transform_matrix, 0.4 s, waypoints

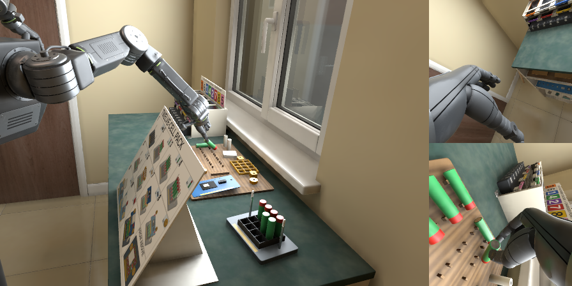R 598 -422 63, 26 -39 -88, 83 56 0, 7, tips 13 25 104, 13 52 105, 6 37 58, -8 34 52, -18 34 47. L 446 229 348, 0 0 -100, -100 0 0, 81, tips 13 10 103, 18 -89 104, 3 -90 105, -11 -90 102, -24 -88 86. Base. Camera -478 -746 500, 90 24 -38, 28 -96 6
right matrix: -0.497 0.827 0.261 0.598 0.731 0.562 -0.387 -0.422 -0.467 -0.002 -0.884 0.063; gripper: 0.007; thumb: 0.013 0.025 0.104; index: 0.013 0.052 0.105; middle: 0.006 0.037 0.058; ring: -0.008 0.034 0.052; little: -0.018 0.034 0.047
left matrix: 0.001 -1.000 -0.002 0.446 -1.000 -0.001 0.000 0.229 0.000 0.002 -1.000 0.348; gripper: 0.081; thumb: 0.013 0.010 0.103; index: 0.018 -0.089 0.104; middle: 0.003 -0.090 0.105; ring: -0.011 -0.090 0.102; little: -0.024 -0.088 0.086
base: 0.000 0.000 0.000

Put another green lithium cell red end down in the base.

right matrix: -0.497 0.828 0.262 0.603 0.731 0.561 -0.387 -0.432 -0.468 -0.001 -0.884 0.088; gripper: 0.003; thumb: 0.013 0.028 0.103; index: 0.013 0.049 0.105; ring: -0.008 0.035 0.052
left matrix: 0.001 -1.000 -0.003 0.446 -1.000 -0.001 0.002 0.229 -0.002 0.003 -1.000 0.348
